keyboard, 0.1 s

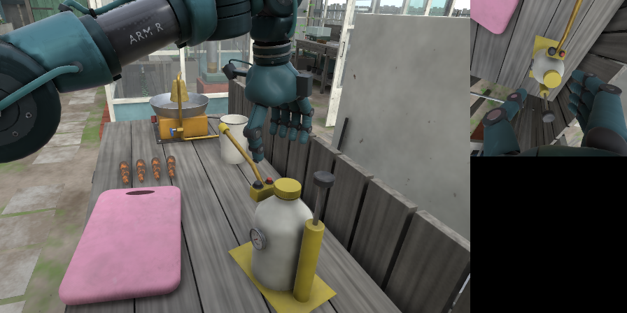R 78 218 494, 12 99 9, 66 -14 74, 75, tips 0 -48 145, 35 45 146, 12 45 146, -12 45 146, -35 45 146. Camera 556, 1 46 89, 100 -3 0

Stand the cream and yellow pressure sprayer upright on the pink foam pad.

> d10 f1 i1 e3 x1
